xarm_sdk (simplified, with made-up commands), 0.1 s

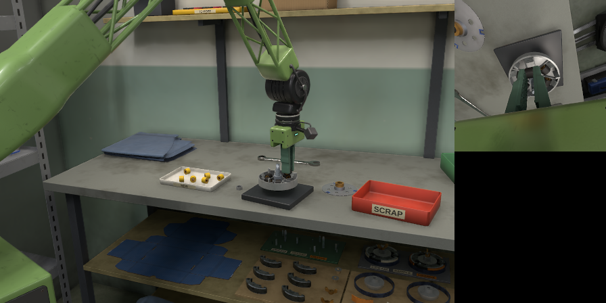R 904 -31 75, 0 0 -100, -99 -15 0, 13. Base. Camera -60 -734 511, 69 66 -30, 68 -73 -4
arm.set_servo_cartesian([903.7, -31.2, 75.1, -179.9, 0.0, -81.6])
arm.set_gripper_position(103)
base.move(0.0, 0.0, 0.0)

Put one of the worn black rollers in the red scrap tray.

arm.set_servo_cartesian([907.0, -42.7, 99.1, -179.9, 0.0, -83.1])
arm.set_gripper_position(3)
base.move(0.1, 0.0, 0.0)
